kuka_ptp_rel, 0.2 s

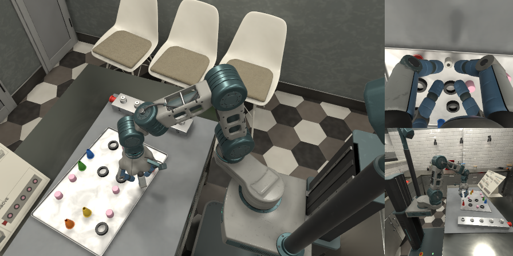R joints 31 -62 8 114 0 58 -7, 490 87 93, 0 0 -100, 79 62 0, 33, tips 0 -26 158, 26 0 157, 0 26 158, -26 0 157. Torso joints 583. Base. Camera 228 496 993, 13 -59 -79, -96 -28 5

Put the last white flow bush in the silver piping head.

PTP_REL {A1 0.18, A2 -0.18, A3 2.29, A4 2.16, A5 0.02, A6 -4.44, A7 -0.03}
GRIP(33.9)
